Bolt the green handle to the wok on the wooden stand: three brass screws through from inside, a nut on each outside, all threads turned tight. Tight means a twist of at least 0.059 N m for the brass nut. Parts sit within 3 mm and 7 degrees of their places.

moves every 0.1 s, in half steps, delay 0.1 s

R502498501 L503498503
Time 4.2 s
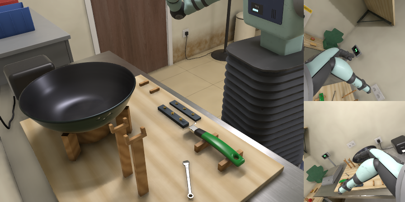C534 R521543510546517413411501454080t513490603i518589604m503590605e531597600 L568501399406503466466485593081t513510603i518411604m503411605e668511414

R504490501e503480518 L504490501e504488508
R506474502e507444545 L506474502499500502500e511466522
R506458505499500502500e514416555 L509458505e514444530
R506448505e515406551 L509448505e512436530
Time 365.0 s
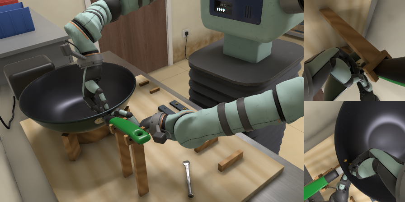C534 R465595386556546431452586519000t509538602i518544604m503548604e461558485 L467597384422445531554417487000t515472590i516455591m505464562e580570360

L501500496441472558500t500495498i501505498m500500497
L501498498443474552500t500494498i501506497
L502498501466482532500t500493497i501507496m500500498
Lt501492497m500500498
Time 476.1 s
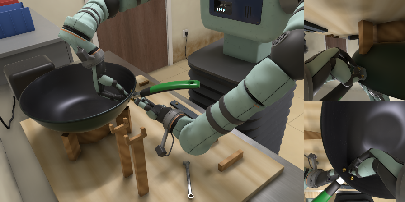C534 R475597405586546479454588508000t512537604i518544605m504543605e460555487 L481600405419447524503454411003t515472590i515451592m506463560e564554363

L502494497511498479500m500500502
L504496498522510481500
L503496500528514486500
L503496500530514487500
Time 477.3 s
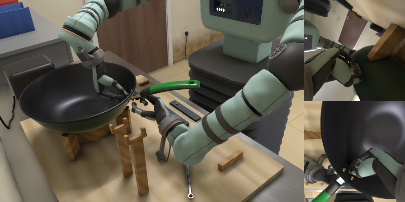C534 R475597405586547479454588508000t512537604i518544605m504543605e460555487 L480600404409466524471511405007t515474591i515447592m506463562e564561365

hold
L504498501500500500500
hold
L503496500t500495500i500504500
L500494503t500494500i500505500
L501494506i500505500
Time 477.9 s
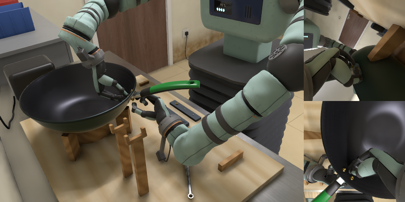C534 R475597405586546479454588508000t512537604i518544605m504543605e460555487 L481600404409466524471512405006t515474591i515447592m506463562e564562365

Li501506500
Lt500502500i501505500
L502496501i501505499
Lt500498498i500503498
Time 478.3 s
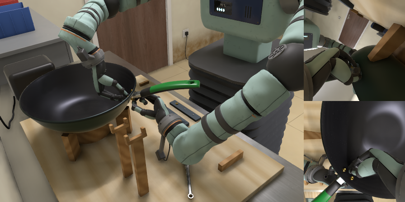C534 R475597405586547479454588508000t512537604i518544605m504543605e460555487 L480600405409466524471512405000t515471591i516453593m506463562e564562365

Lt501493496i501505496m500500497
L503496500492496504500t501490495i501507495
L502498501465480516500
L502498501441466528500t501490495i502509494m500500497e498450486
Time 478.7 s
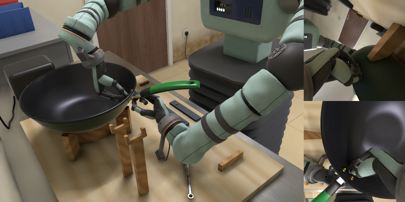C534 R475597405586546479454588508000t512537604i518544605m504543605e460555487 L480600405409466524472509405000t515471590i515454592m506463560e564561365

L503498502430464532500
L502500501427466532500m500500497
L502498501426468531500
L502498501434474527500m500500497
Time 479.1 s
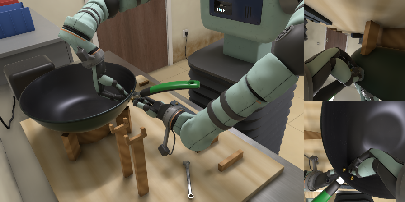C534 R475597405586546479454588508000t512538603i518544605m504543605e460556487 L480600405413455520505452412000t515470590i516454592m506463557e565549361

L502498501462486516500
hold
Lm500500498
Li501506497m500499498
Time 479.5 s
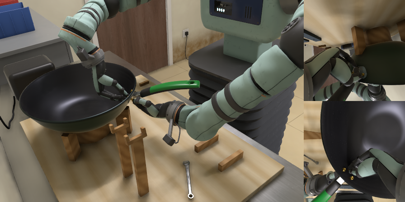C534 R475597405586547479454588508000t511538603i518544605m504543605e460555487 L480600405416451523518434427000t515469589i517459589m506463555e566548361

Lt501492496i501505498
L503496502500500500500i501504499
L502496501t500496498i500499500m500500502
L503494500t499502500i499492501m500500505
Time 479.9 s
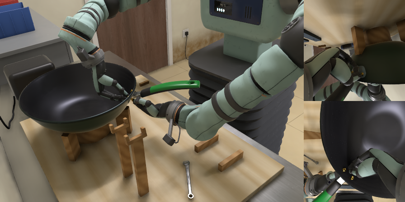C534 R475597405586547479454588508000t511538603i518544605m504543605e460556487 L480600405415452523518434427000t515468589i518460590m506462553e566547361

Lt500506501i498489502m500502507
L502496501510504497500i498490502m499501507
L502496501538516486500t499506502i498493502e490512510
L503494500562526475500t499504501m500500503
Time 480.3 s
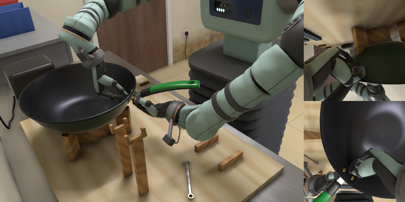C534 R475597405586546479454588508000t511538603i518544605m504543605e460556487 L480600405415452523516436425002t515472590i516450591m506464559e566548361

L504496501571532469500t499501500i499499500
L506496499573536467500m500500501
L504496498571538466500t500499500
L504498498562534472500
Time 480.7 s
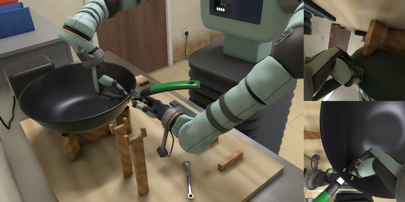C534 R475597405586547479454588508000t512538603i518544605m504544605e460555487 L480600404410460520486481403007t514475590i515447592m505464562e564555363

L503498500535518484500
hold
L504496501
hold
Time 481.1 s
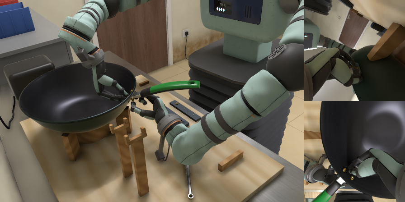C534 R475597405586547479454588508000t512538603i518544605m504544605e460555487 L480600404409467524471512405006t514474591i515447592m505464562e564562365

hold
hold
hold
hold
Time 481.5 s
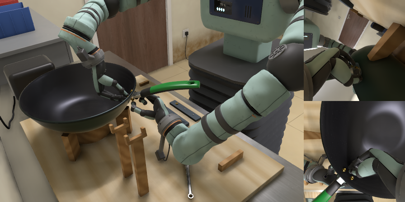C534 R475597405586547479454588508000t512538603i518544605m504544605e460555487 L480600404409466524471512405006t514474591i515447592m505464562e564562365

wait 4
Li500502500
L503496502t500496500i500505500
hold
L504496501i501505500
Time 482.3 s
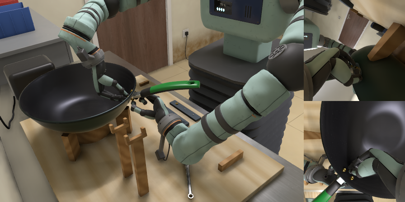C534 R475597405586547479454588508000t512538603i518544605m504544605e460555487 L480600405409466524471512405003t514472591i515450592m505464562e564562365

Lt500497500i501505500
L504498501495498504500t500502500i501505500
L503498502471484515500t500501499i500502499
L502498501445470526500t500497498i500503498m500500499e498452486
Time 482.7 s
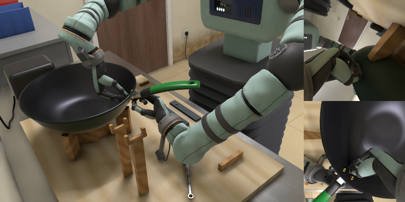C534 R475597405586547479454588508000t512538603i518544605m504544605e460555487 L480600405409465523473507404000t514471591i516455592m505464562e564562365

L503498500431464531500t501496498i500502498m500500498
L502498501427464532500t501495498i501503498m500500497
L502498501427468532500t501494498i501504498
L503498500430472529500i501505498m500500497e501472496
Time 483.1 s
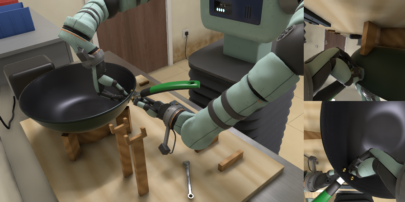C534 R475597405586547479454588508000t512538603i518544605m504544605e460556487 L480600405413455520503455411000t515471590i516454591m505464560e565551362

L502496501457482517500t501494497
L502496501485494506500t501493497i501506497m500500497
Lt501492496i501507496
Lt500491496i501508496m500500497
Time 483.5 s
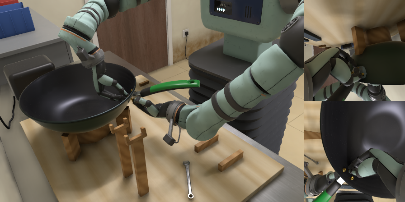C534 R475597405586546479454588508000t512538603i518544605m504544605e460555487 L480600405416452523518434427000t515471591i516454592m505464557e566547361

Lt501493497i501506497m500500499
Lt500498499i500502499
L503494500t500501500i500499500m500500502
Lt500502500i500498500
